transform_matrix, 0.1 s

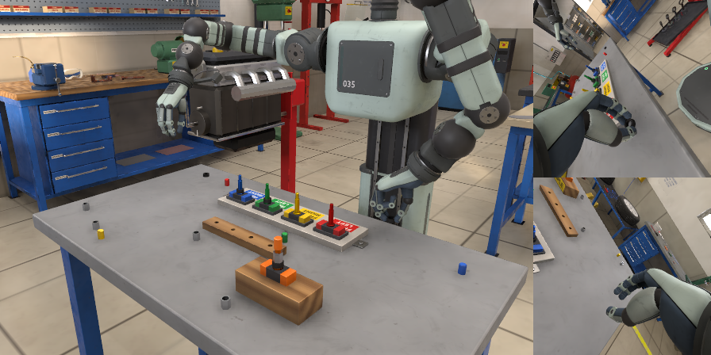R 432 -349 154, -1 1 -100, 97 25 0, 21, tips 12 22 104, 19 56 105, 6 57 105, -8 34 55. L 310 188 40, 0 0 -100, -20 98 0, 12, tips 13 -27 104, 20 -51 105, 5 -51 105, -9 -34 51. Base. Camera 1074 538 411, -70 -63 -34, -67 74 0
right matrix: -0.253 0.967 -0.005 0.432 0.967 0.253 0.007 -0.349 0.008 -0.004 -1.000 0.154; gripper: 0.021; thumb: 0.012 0.022 0.104; index: 0.019 0.056 0.105; middle: 0.006 0.057 0.105; ring: -0.008 0.034 0.055
left matrix: -0.980 -0.199 -0.003 0.310 -0.199 0.980 -0.004 0.188 0.003 -0.003 -1.000 0.040; gripper: 0.012; thumb: 0.013 -0.027 0.104; index: 0.020 -0.051 0.105; middle: 0.005 -0.051 0.105; ring: -0.009 -0.034 0.051
base: 0.000 0.000 0.000

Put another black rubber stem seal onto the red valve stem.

right matrix: -0.253 0.967 -0.005 0.432 0.967 0.253 0.008 -0.349 0.009 -0.003 -1.000 0.154; gripper: 0.022
left matrix: -0.955 -0.298 -0.003 0.340 -0.298 0.955 -0.003 0.164 0.004 -0.002 -1.000 0.069; gripper: 0.000; thumb: 0.013 -0.031 0.103; index: 0.019 -0.048 0.104; middle: 0.005 -0.049 0.104; ring: -0.009 -0.035 0.050
